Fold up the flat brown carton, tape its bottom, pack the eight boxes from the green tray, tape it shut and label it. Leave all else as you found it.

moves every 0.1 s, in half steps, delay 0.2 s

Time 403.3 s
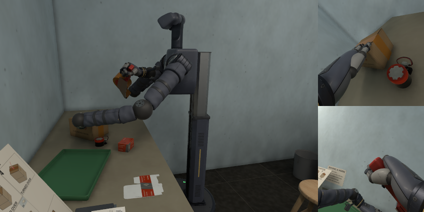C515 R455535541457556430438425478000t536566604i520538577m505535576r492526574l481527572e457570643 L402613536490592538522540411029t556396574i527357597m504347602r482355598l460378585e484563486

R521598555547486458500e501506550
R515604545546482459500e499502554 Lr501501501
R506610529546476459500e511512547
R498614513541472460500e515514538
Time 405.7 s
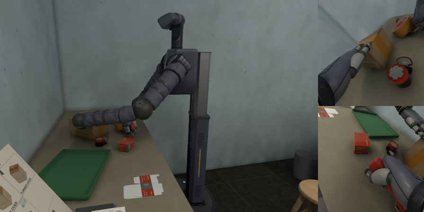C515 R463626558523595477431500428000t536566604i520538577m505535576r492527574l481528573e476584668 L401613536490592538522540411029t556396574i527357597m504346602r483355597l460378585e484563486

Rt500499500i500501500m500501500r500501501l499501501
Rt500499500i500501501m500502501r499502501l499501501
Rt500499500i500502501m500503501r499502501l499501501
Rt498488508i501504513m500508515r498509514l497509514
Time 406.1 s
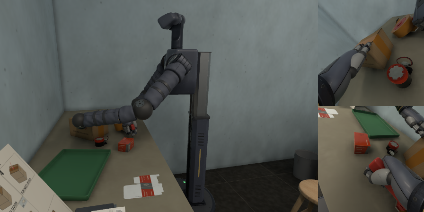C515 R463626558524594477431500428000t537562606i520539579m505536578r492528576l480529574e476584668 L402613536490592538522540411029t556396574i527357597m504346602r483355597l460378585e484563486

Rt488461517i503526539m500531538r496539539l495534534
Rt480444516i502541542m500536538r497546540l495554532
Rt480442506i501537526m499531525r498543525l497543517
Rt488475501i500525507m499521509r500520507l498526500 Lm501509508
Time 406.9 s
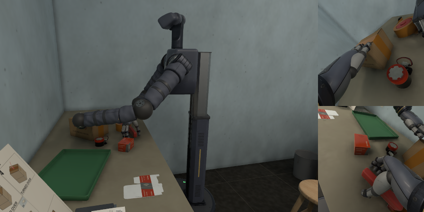C515 R463625558523594476431498428068t515503624i521588625m504586624r489581620l473588609e476583668 L402613536490592538522539411029t556396574i526357597m504347602r483354597l460378585e484563486

Rm500502500r498516500l500502499 Li501503504r500504504
Rr497514500 Li501502503m502510510r500503503
Rr497509500 Lr500499499
Rr497503500 Lr500499499
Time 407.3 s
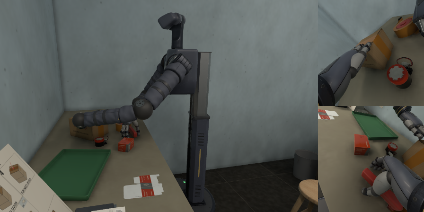C515 R463625558522594476431498428070t515504624i521589625m504589625r488598621l473588609e476584668 L402613536490592538522540411028t556396574i527357598m504348603r482356599l460378585e484563486

R497512502505502497500r498500501l499504499 Lm502509509r500499499
R490510503511506498500r498499501 Li501502502
R487510505516508500500r497497501 Lr500501500
R485510506516508500500r497496501 Li501502502m502509509r500501500
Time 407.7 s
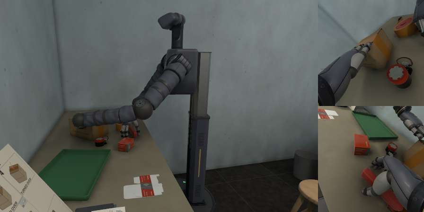C515 R462625558521595478430499429070t515504624i521589625m504589625r489599621l473590609e476584667 L402613536490592538522539411029t556396574i527357597m504347602r482354597l460378585e484563486

R487510505516508500500r497494501 Lr500500499
R485510506517510502500r497493501 Lr500500501
R486510508517510502500r497492501 Lr500500501
R488510507516510500500m499501501r497492501 Lm501509510
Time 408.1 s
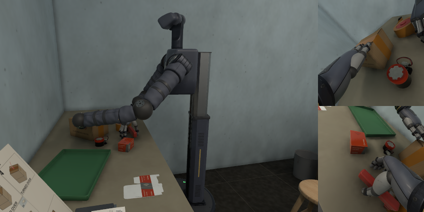C515 R460624559517598486426504433070t515504624i521589625m504589625r488595622l472592608e475584662 L402613536490592538522539411029t556396574i527357597m504347602r482354596l460378585e484563486

R488510507516510500500 Lr500499499
R486510508516510500500r499495500
R486510508517510502500 Lm501508509r500501500
R486510508517510502500r501500499 Lm501509509r500500499
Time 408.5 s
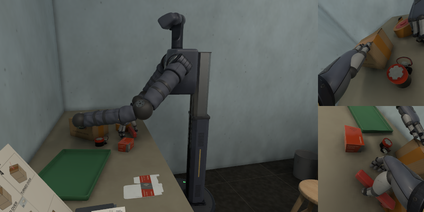C515 R457624559514599495422508438069t515504624i521589625m505588625r485588622l472591608e473584658 L402613536490592538522539411029t556396574i527357597m504346602r482353596l460378585e484563486

R486508508516508500500r501502500 Lm501510510r500501501
R486508508516508500500m498503501r502503500 Lm501511511
R487508505513508502500m498504501 Lm502509509
Li500502502
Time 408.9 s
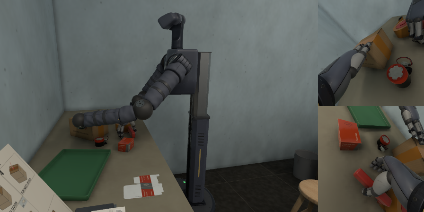C515 R455624561512599504418512444069t515504624i521589625m504587625r487589622l472591608e472583653 L402613536490592538522539411029t556396574i527357597m504347602r482355597l460378585e484563486

R498494504503502498500
R498466504t499501500i499501500m500505501e483488494 Lm501508508
R498440501m501501500
R497430499502500499500m501499499
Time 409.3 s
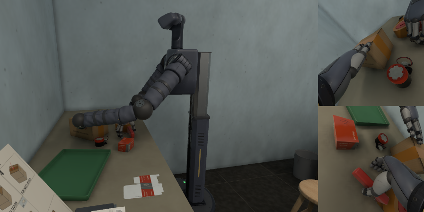C515 R454621561511599507417513446071t515504624i521589625m503591626r488590622l472592608e470582652 L402613536490592538522539411029t556396574i527357597m505346602r482355597l460378585e484563486

R499430498m501498499 Li500502503
R500430500 Lm501509509
R498444501m500499500
R499472498 Li500501501
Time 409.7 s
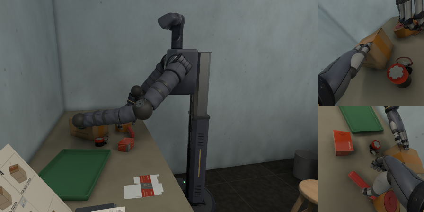C515 R454605562512599507417514447070t515505624i520589625m504590625r488590622l472592608e466579648 L402613536490592538522539411030t556396574i527356597m504346602r482355597l460378585e484563486

hold
hold
R498502501 L502500499i500502502
L502486499r500501500
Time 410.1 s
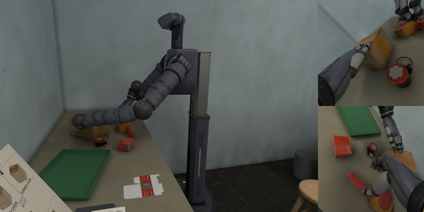C515 R454602561512599508417514446070t515505624i520589625m504589625r488590622l472592608e465578647 L402613536490592538522539411030t556396574i527356596m504346602r482355597l460378585e484563486

L502478499
L502474492i500499499m501505505
L505472460m500505504r500499500
L507472429m499495495
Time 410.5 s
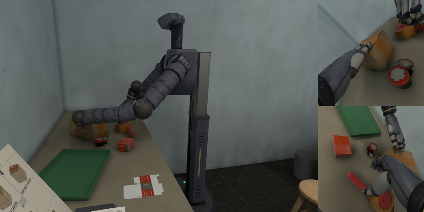C515 R454602561512599508417514446070t514505624i520589625m504589625r488590622l472592608e465578647 L402609535491593536522537410025t556396574i527358598m505354610r482356597l460378585e484561484

L509472412m499492492
L509474416m499492492
L505484449
hold
